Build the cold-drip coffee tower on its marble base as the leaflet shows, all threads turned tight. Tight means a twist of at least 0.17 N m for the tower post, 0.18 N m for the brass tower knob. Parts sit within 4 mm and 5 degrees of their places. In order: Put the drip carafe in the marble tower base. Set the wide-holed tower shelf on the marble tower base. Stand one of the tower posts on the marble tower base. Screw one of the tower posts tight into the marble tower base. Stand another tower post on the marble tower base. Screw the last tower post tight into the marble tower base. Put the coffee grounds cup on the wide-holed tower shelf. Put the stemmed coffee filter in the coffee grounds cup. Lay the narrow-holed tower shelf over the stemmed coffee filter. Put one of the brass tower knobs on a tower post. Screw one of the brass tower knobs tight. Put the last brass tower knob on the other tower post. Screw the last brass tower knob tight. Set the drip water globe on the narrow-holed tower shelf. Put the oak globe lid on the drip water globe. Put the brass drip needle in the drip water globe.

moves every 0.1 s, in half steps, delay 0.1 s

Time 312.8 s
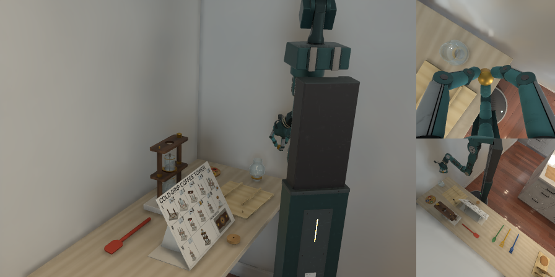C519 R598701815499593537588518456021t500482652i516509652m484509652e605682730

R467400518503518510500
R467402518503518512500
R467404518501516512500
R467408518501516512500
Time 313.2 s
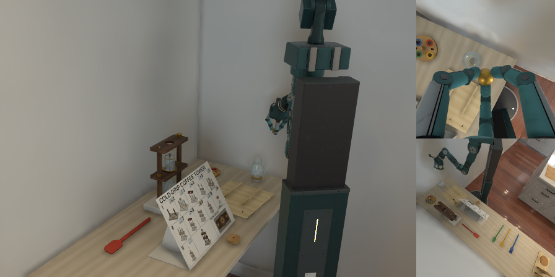C519 R591681819497592539580526445021t500482652i516509652m484509652e603678742

R471420518501514510500
R477436515500512508500
R483452511500508506500
R488466507502506504500
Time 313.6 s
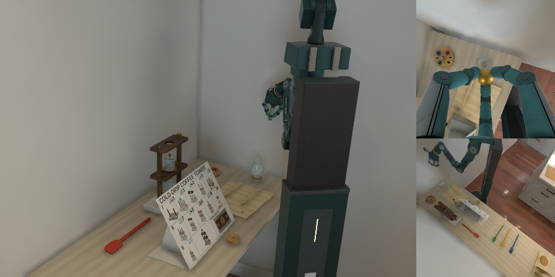C519 R585666823495592540572531438021t500482652i516509652m484509652e601672753

R494482502
R498494500
hold
hold
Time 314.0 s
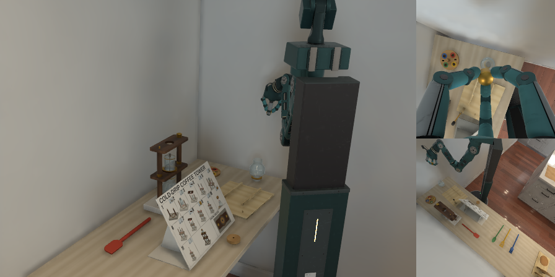C519 R584662823494591540571532437021t500482652i516509652m484509652e600671754

B500500502
B500500508
B500500516
B499500525
B499500534
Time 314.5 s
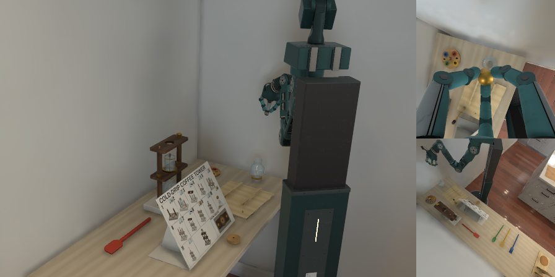C519 R579662822493591540573532440021t500482652i516509652m484509652e598671754

R498498498 B499500542
B499500549
R498500500 B499500556
R498500500 B499500563
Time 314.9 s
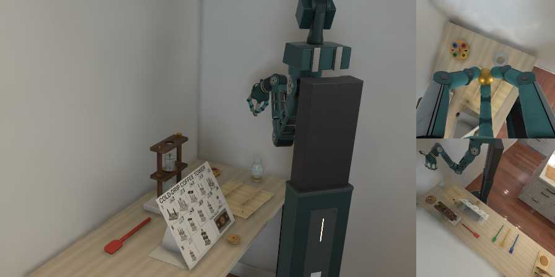C519 R561662817487591539581532451021t500482652i516509652m484509652e589671752

B499500569
Ri487492493m511492494 B498500574
Ri487491493m511492494 B498500578
Ri487491493m511492494 B498500581
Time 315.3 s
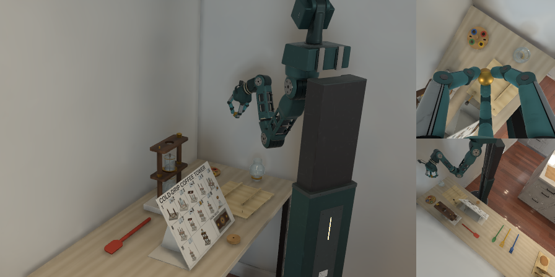C519 R535662805480591535589532468021t500482652i516509652m484509652e576671746

Ri487491493m511492494 B498500584
R498500499i487491493m511492494 B498500587
Ri487491493m511492494 B498500588
Ri487491493m511492494 B498500588
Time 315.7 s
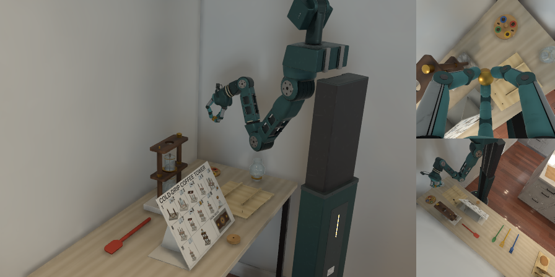C519 R508662783472591529594532491021t500482652i516509652m484509652e562671737

Ri487491493m511492494 B498500587
Ri487491493m511492494 B498500585
Ri487491493m511492494 B498500582
Ri487491493m511492494 B498500579
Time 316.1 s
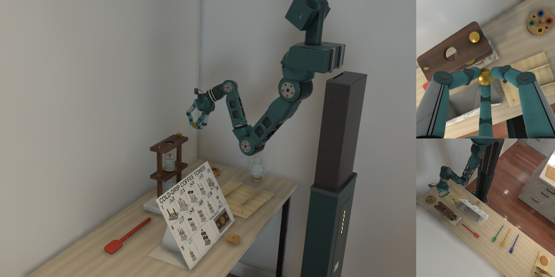C519 R488662756465591522594532514021t500482652i516509652m484509652e552671724

Ri487491493m511492494 B499500575
R501498502i487491493m511492494 B499500570
Ri487491493m511492494 B499500564
Ri487491493m511492494 B498500558
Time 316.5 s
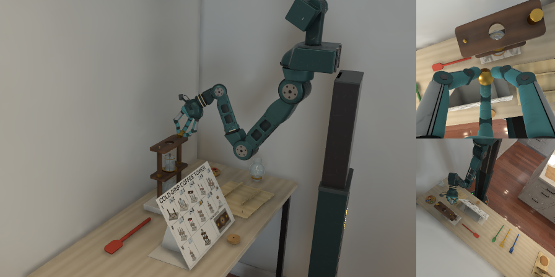C519 R477662731462591514589532533021t500482652i516509652m484509652e545671712

Rm511492494 B499500551
Rm511492494 B499500543
R501500502i487491492m511492494 B499500535
Ri487491492m511492494 B499500527
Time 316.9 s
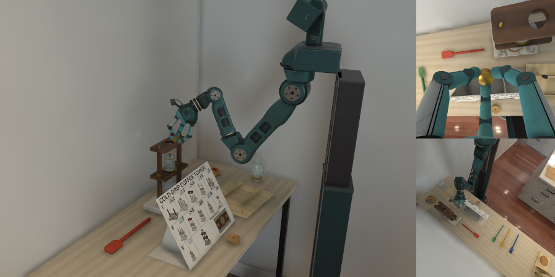C519 R472662713460591509584532544021t500482652i516509652m484509652e543671704

R501500502i487491493m511492494 B500500518
R502498504i487491493m511491494 B500500509
Ri487491493m511491494
Ri487491493m511491494
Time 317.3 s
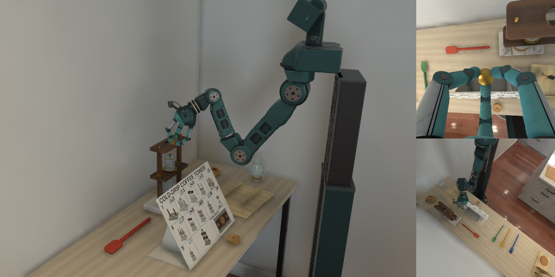C519 R471662709460591508582532547020t500482652i516509652m484509652e542671702

Ri487491493m511491494
Ri487491493m511491494
Ri487491493m511491494
Ri487491493m511491494
Ri487491492m511491494
Ri487491492m511491494
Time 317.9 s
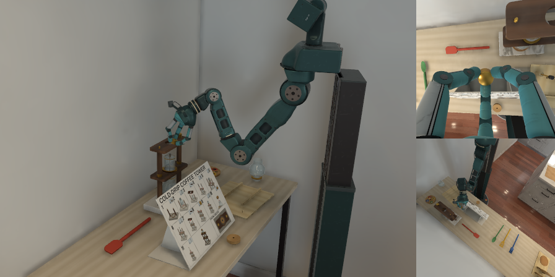C519 R471662709460591508582532547021t500482652i516509652m484509652e542671702

Ri487491493m511491494
Ri487491493m511491494
R497498503i487491493m511491494
R488490518503494497500i487491493m510491494
R474482537509486494500i487491493m510491494
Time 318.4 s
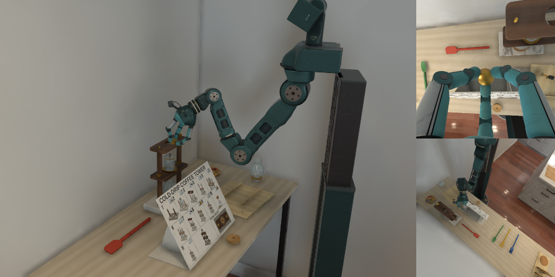C519 R471662710460591508582532547020t500482652i516509652m484509652e541670703

R462478556511478491500i487491493m510491494
R457478569513474488500i487491493m510491494
R455482576513472488500i487491493m510491494
R460490577511472489500i487491493m510491494
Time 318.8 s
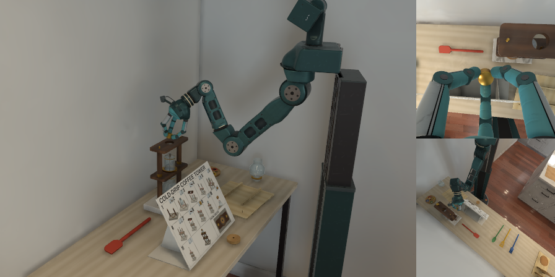C519 R463658722465593509575522562021t500482652i516509652m484509652e531660713

R469498567510470487500i487491493m510491494
R479504554509468485500i487491493m510491495
R485510543507468486500i487491493m510491495
R488516539506472487500i487491493m510491494
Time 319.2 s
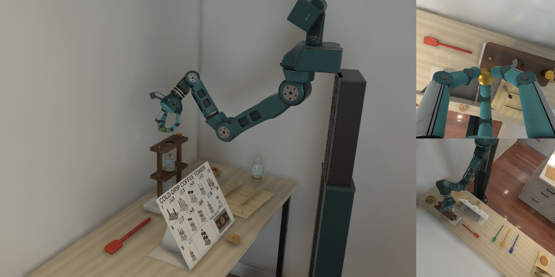C519 R458658735473596509561510578021t500482652i516509652m484509652e526649721

R489522532504476488500i487491493m511491494
R493528525503480490500i487491493m511491494
R498530516501486493500i487491493m510491494
R499526509i487491493m510491494
